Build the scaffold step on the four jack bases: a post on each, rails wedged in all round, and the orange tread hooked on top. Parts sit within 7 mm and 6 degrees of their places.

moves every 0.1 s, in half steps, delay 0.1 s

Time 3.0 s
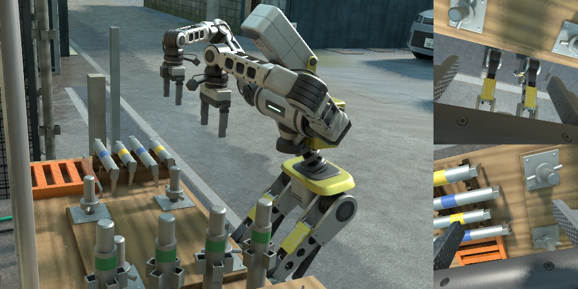C519 R466609669500600500544500410110e504553731 L504606580500600500456500590110e559564536

hold
R500496500 L500496500
R500486500e500486500 L500486500e500486500
R500472500e500472500 L500474500e500472500
R500460500e500462500 L500462500e500462500
R500452500e502458500 L500452500e500458502
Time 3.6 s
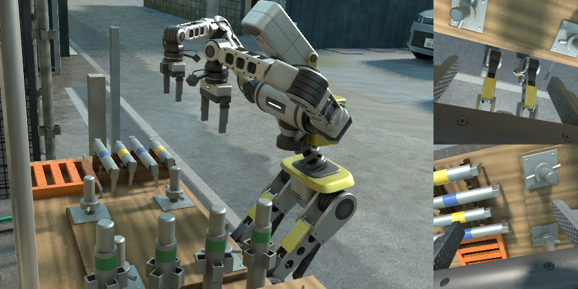C519 R466605669500600500544500410110e504550731 L504602580500600500456500590110e559561536

R500452500e502456500 L500450500e500456502
R500454500e500456500 L500454500e500456500
R500458500e500456500 L500458500e500456500
R500460500e500458500 L500458500e500458500
R500460500e500460500 L500460500e500460500
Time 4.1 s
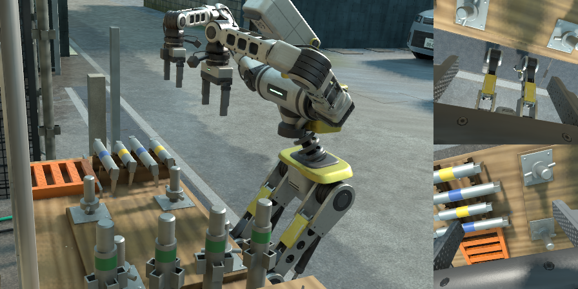C519 R466592669500600500544500410110e504538731 L504589580500600500456500590110e559549536

R500460500e500460500 L500460500e500460500
R500460500e500460500 L500460500e500460500
R500460500e500460500 L500460500e500460500
R500460500e500460500 L500460500e500460500
R500460500e500460500 L500460500e500460500
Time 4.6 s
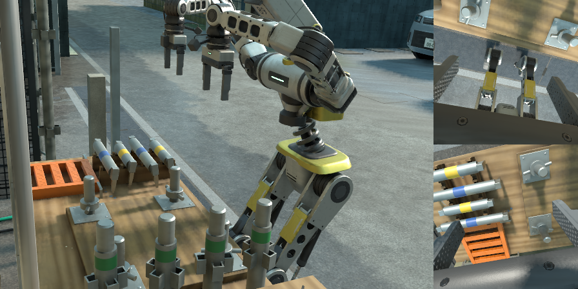C519 R466581669500600500544500410110e504527731 L504578580501600500456500590110e559538536

R500462500e500460500 L500462500e500460500
R500468500e498462500 L500468500e500462498
R500478500e496468503 L500478500e499468496
hold
hold
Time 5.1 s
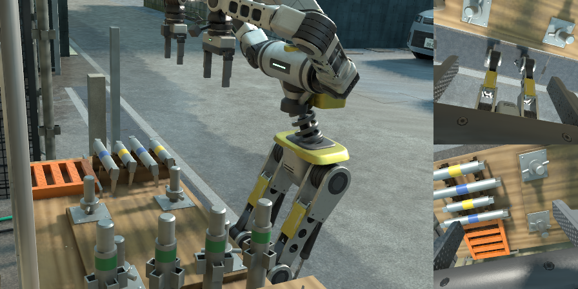C519 R466573669500600500544500410110e504517731 L504570580500600500456500590110e559528536

R500500500 L500500500
hold
hold
B501500499
B507500489
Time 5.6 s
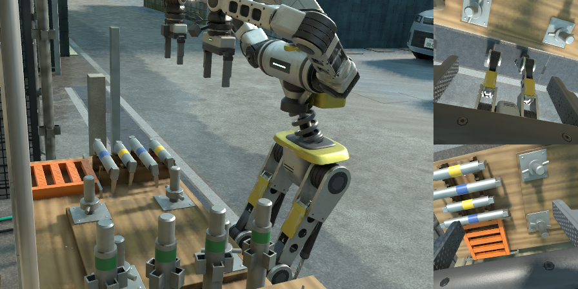C519 R467573669500600500544500410110e504517731 L504570580500600500456500590110e559528536

B518500472
B529499455
R494502503 L494502501 B536498444
B538498442
B534498448
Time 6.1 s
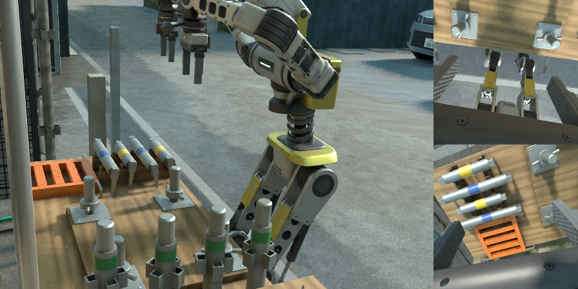C519 R459573680500600500531500405110e504517735 L483570587501600500469500595110e536527535

B525499461
B513500479
R504498497 L504498499
hold
L502498498
